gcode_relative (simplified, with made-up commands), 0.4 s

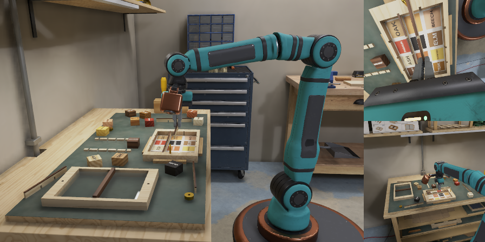R 539 108 113, 0 0 -100, -100 2 0, 4. Base. Camera 443 1218 466, 7 -95 -29, -100 -7 -1

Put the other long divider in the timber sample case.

G91 G1 X-7.1 Y0.0 Z-28.2 A0.0 B0.0 C0.0 S0.3
